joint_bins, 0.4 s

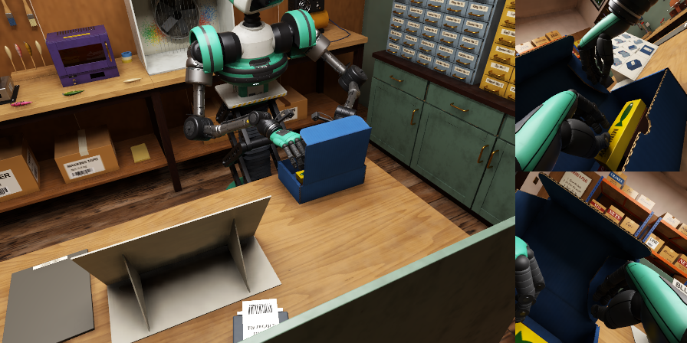R joints 29 20 -26 107 1 -45 29, 632 -88 931, 60 18 -78, 77 13 62, 5, tips 15 36 125, 21 56 126, 4 57 125, -13 57 121, -28 59 109. L joints 47 38 -53 96 65 -22 -14, 587 10 867, 38 -43 -82, -53 62 -57, 5, tips 15 -37 124, 21 -57 126, 4 -57 126, -13 -58 122, -27 -60 110. Torso joints 230. Base. Camera 1452 -563 1584, -76 29 -58, 40 92 -6

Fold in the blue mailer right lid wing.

141 110 115 110 77 112 158 17 128 128 128 129 130 128 128 128 128 128 128 128 128 128 128 128 128 128 128 128 128 128 71 128 128 128 128 128 128 128 128 128 128 128 128 128 128 128 128 128 128 128
